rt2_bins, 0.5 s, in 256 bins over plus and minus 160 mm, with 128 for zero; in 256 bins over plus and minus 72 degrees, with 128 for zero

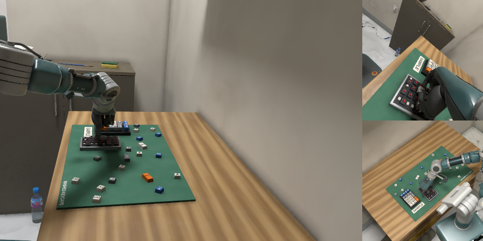R 443 -19 37, -1 1 -100, -18 98 1, 5, tips 18 33 106, 18 60 108, 6 45 64, -10 42 57, -21 41 52. Base. Camera 634 -1065 463, 8 95 -32, 99 -5 9

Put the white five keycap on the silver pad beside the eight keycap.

0 128 128 124 127 128 128 255 128 128 128 128 128 128 128 128 128 128 128 128 128 128 128 128 128 128
